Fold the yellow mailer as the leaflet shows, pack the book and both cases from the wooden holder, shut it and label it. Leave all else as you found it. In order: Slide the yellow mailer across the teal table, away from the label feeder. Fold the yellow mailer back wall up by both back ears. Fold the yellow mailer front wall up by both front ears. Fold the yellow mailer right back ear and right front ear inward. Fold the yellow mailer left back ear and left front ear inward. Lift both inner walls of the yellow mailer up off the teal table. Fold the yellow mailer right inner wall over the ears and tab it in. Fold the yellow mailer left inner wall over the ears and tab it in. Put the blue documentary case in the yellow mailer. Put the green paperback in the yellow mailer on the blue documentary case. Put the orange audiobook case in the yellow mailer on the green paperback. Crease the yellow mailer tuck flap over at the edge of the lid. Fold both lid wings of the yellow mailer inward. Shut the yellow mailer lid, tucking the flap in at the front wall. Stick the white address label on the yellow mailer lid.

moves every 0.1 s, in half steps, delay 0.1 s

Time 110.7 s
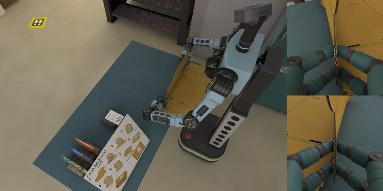C558 R572827526467539414406479527000t519493629i519506628m481505628r481492629e650777534 L527827444554540574573521435000t519507629i519494628m481496628r481509629e564778377

R509498493530478532500 L510496496511524543500
R509496493532478532500t500512494i500479488m500479486r500528482 L510496496509522542500
R509498493533478531500 L510496496508520544500i500520488
R509498493533480531500 L512498496508520544500
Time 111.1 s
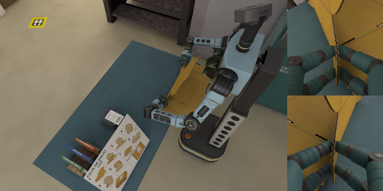C558 R573827524469547417409459510000t519493629i519506627m481505628r481492629e654777534 L529827443553547570557541429000t519508629i519495627m481496628r481509629e566778374

R510498491536482529500 L512498496507518546500
R510498491536482529500 L514498497505518545500
R511498489536484529500i500480489m500479487r500528480 L514496497505516545500
R511498489538484528500 L515498495505516547500i500519490m500521486
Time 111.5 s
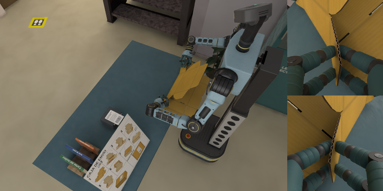C558 R575827523469557424417444491000t519493629i519506627m481504628r481492630e660776534 L531827443548557567537556426000t519508629i519495627m481496628r481509629e570778369

R509498489536486528500 L515498495504514545500
R507498492527490519500 L512498496502510533500
L507498499
Ri500482490m500480488r500529480
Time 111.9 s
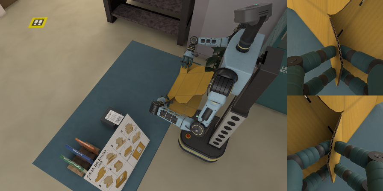C558 R576827522466566433427437475000t519492629i519505627m481504628r481492630e665775534 L532827442539566565518563425000t519508629i519495627m481496628r481509629e574778365

Lt500485493i500518490r500472481
hold
hold
hold
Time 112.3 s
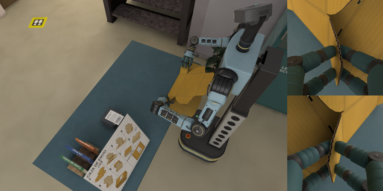C558 R576827522466566433427436474000t519492629i519505627m481504628r481492630e665775534 L532827442538566565517564425000t519508629i519495627m481496628r481509629e574778365

L501500498
L501502498
hold
Rr500529479 L501502498499498502500
hold
Lt499485492i500517491m500520487r500471480
